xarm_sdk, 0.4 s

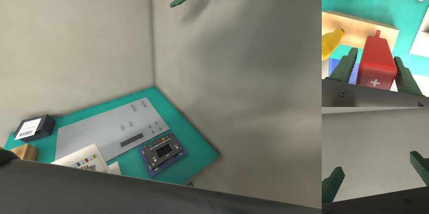R 632 54 1461, 76 56 -33, -17 -33 -93, 110. L 145 617 1042, 0 0 -100, -79 -62 0, 58. Base. Camera 127 11 1418, 69 9 -71, 14 -99 0
right.set_servo_cartesian([631.9, 53.7, 1460.6, -109.6, -8.9, -50.4])
right.set_gripper_position(850)
left.set_servo_cartesian([144.8, 617.3, 1041.5, -180.0, 0.1, -52.0])
left.set_gripper_position(447)
base.move(0.0, 0.0, 0.0)

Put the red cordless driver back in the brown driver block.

right.set_servo_cartesian([631.9, 53.7, 1461.0, -109.8, -8.8, -50.4])
left.set_servo_cartesian([143.9, 612.3, 1113.7, -180.0, 0.1, -52.0])
left.set_gripper_position(756)
base.move(-0.1, -0.2, 0.0)
